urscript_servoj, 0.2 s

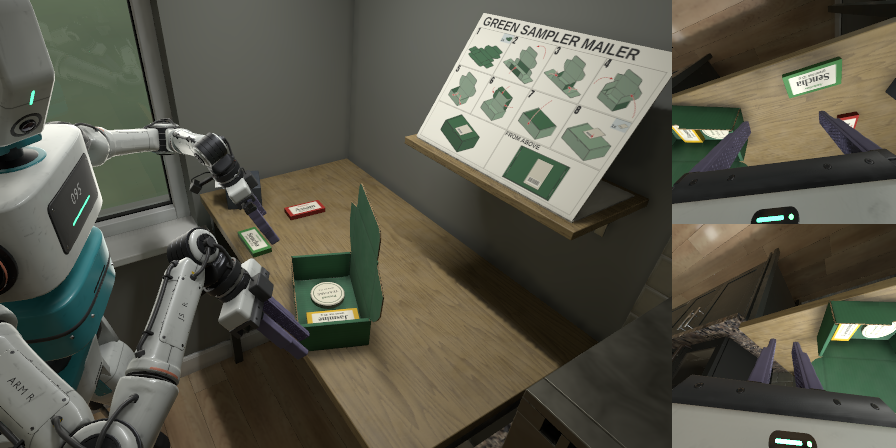R joints 65 43 -64 125 41 -101 77, 513 -192 144, 61 -11 -79, 18 98 0, 30. L joints 57 56 -56 127 53 -95 71, 473 255 105, 44 7 -89, -19 98 -2, 128. Torso joints 383. Base. Camera 469 -744 775, 16 81 -56, 98 -17 2
servoj([1.1337, 0.7503, -1.1153, 2.1859, 0.7098, -1.7677, 1.3469]) # right
rq_move(195) # right
servoj([0.9954, 0.9852, -0.9845, 2.2119, 0.9312, -1.6606, 1.2313]) # left
rq_move(1) # left
set_torso([0.383])
set_base([0.000, 0.000, 0.0000])

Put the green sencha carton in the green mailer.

servoj([0.9637, 1.0738, -0.9346, 2.1366, 1.0805, -1.6713, 1.2113]) # left
rq_move(0) # left
set_base([0.000, 0.000, -0.0001])
